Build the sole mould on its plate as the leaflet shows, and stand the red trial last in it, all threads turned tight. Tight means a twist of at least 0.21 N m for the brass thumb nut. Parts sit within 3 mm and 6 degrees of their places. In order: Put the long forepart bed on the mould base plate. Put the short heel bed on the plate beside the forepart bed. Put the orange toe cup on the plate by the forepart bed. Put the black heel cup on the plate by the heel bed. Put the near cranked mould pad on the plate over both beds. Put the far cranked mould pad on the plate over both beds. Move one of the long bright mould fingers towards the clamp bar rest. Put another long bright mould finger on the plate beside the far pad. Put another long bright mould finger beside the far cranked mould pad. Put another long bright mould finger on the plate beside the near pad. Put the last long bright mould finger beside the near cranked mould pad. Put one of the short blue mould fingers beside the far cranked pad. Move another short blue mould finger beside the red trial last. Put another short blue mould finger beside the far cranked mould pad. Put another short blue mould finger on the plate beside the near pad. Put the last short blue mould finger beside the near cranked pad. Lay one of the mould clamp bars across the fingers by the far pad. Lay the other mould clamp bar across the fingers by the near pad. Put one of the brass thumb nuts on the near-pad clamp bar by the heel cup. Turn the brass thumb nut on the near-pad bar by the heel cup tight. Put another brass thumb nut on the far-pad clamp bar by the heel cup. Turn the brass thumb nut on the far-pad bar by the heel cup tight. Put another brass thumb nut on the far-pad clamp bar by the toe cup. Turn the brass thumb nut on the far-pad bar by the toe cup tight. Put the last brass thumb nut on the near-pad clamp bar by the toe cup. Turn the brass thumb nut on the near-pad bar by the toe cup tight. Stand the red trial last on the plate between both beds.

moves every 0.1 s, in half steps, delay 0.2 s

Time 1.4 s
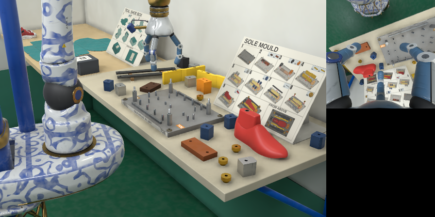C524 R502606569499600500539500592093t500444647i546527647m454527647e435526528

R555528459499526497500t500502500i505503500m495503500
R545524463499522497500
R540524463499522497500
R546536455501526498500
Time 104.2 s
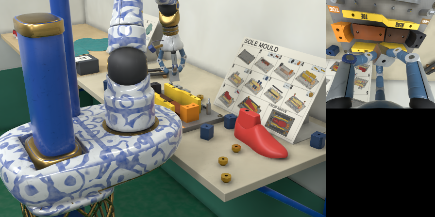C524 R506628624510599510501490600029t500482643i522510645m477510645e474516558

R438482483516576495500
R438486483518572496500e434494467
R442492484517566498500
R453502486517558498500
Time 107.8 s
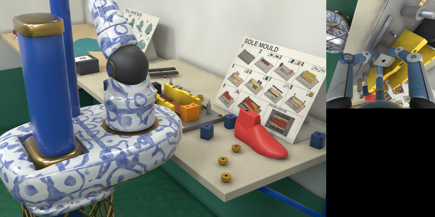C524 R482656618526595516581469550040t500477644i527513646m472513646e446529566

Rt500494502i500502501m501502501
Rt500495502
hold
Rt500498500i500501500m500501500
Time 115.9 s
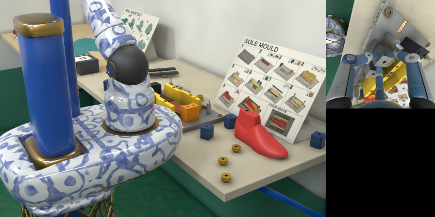C524 R475656630532593519580463547028t500483643i521511645m476509646e440535568

R499506502t500501500i483494493m521496491
Rt500500499i499500500m500499500
R499504502t500499500i501500500m499500500
Rt500498500i501501500m500501500
Rt500498501i502501500m500502500
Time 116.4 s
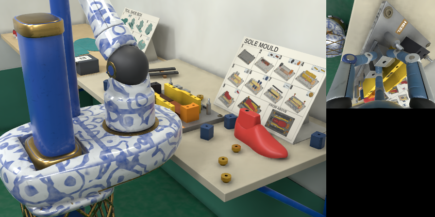C524 R475656630531593519580463547031t500483643i521512645m474509646e440535569

Rt500497500i503501500m499502500
Rt500491501i506502500m497505500
Rt500490502i507502500m497507500
Rt500492503i508502501m496508501
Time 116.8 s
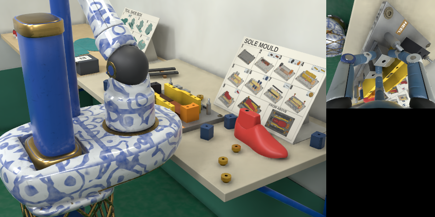C524 R475656630532593519580463547036t500478644i523515646m474510646e439535569

Rt500495502i507501501m497507501
Ri506500501m497505501
Ri504498501
Rt500499500
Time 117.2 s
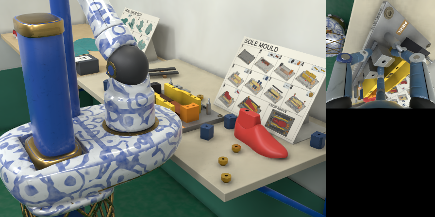C524 R475656630532593518580463547051t500469646i530519647m471519646e439535569

hold
Ri500497500m499500500
R501490498i500496500
R504470495i499496499m499499500
R515452487500506503500t500499500i498497499m500498500
R532442474504518508500i497500499m501497500
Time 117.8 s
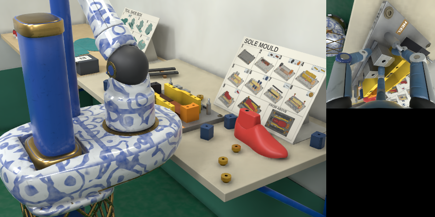C524 R475655630532593518580463548052t500469646i532517647m471519647e440533567

R553448460507532510500t500499500
R570462448509542512500i498501500
R568478447507540510500
R557490455506532509500
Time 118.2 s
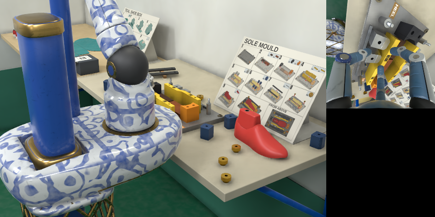C524 R483643623529594517589467531050t500468646i529516646m471516646e448523560

R549496465505528506500
R551498463505528506500
R566500457506536509500
R586500447506544512500
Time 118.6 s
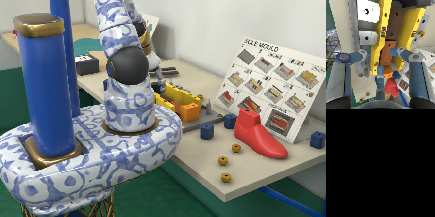C524 R496641613527595515596472507049t500468646i528516646m471516646e456519558

R601500444507550513500
R611498444507556513500
R608498451506554512500
R595500464504546511500
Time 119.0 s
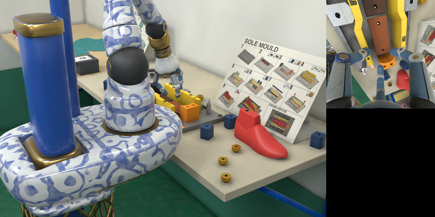C524 R515641602522597512594482471049t500468646i528516646m471516646e471516557

R581500473504538508500
R563500480504530505500e529510512
R558500484502528504500
R568502484504532505500
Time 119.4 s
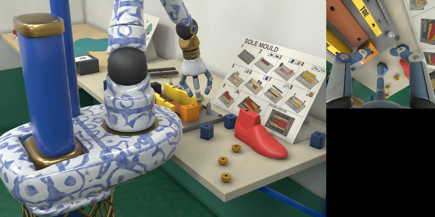C524 R535641594518598509580491441049t500468646i528516646m471516646e482517559

R580512481502538507500
R588522477502542507500
R573530480502536507500
R545538487502526504500
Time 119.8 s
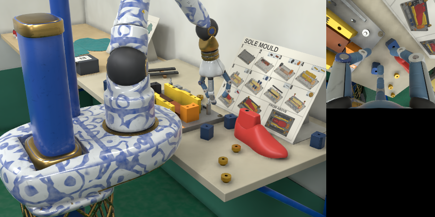C524 R550643590515599506562495422049t500468646i528516646m471516646e492523565

R519532495502512501500
R507514498501504498500
hold
hold
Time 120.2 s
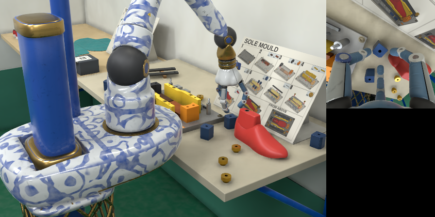C524 R559650588512599505548498413049t500468646i528516646m471516646e499528568

hold
R499518502
R498534499500498500500
R501540498
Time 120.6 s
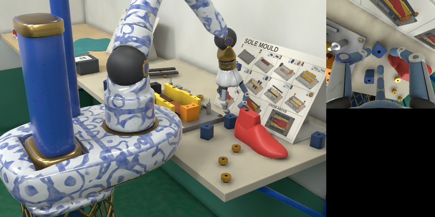C524 R559651588513599505548498413049t500468646i528516646m471516646e500528569

R500538500t500502500i498499500m502499500
R500530500500500500500t500508500i493496500m507496500
R498520499t500511500i490494500m510494500
R500510500t500512500i490494500m510494500
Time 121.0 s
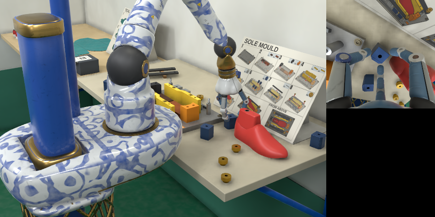C524 R559659587513599505549498413047t500469646i527516646m472516646e504533571

Rt500502499i496498499m504498499
Rt500509495i487494493m513493493
Rt500517491i478488487m522487487
Rt500523488i472485482m528484482
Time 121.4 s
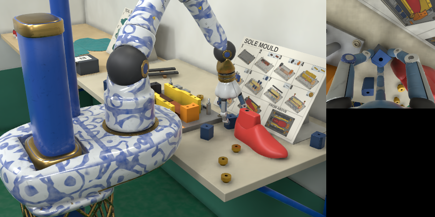C524 R559661588513599505549498413037t500474647i523513647m477513648e505533571

Rt500522489i473486484
R498488499t500521490
R500472500i474487485
R500448500t500522489i473486483m529484482
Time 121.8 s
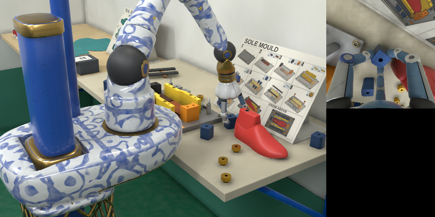C524 R559661587513599505549498413034t500476646i522512646m478513646e505533571

R500426500t500523488i471485482m530483480
R498414499
R500410500
R500418500
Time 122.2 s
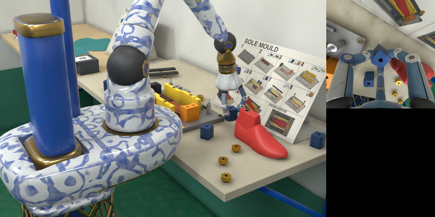C524 R559649587513599505549498413033t500476645i521512645m478513646e497525566

R500436500
R500458500
hold
hold
